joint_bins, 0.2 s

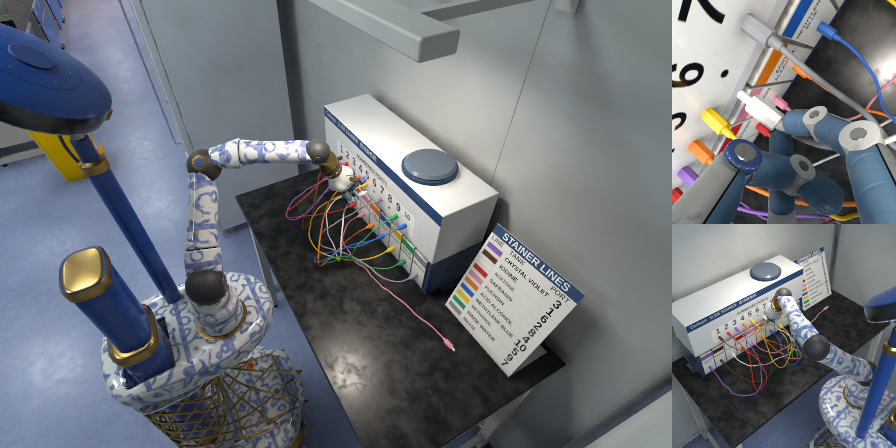R joints -71 47 -93 97 -119 -61 -30, 603 102 1064, 50 -1 -87, -87 0 -50, 15, tips 0 28 100, 9 3 145, -8 2 145. Torso joints 481. Base. Camera 114 -739 1892, 31 64 -70, 88 -47 -3

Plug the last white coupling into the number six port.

139 129 139 121 133 130 121 0 128 128 128 128 128 128 128 128 128 128 128 128 128
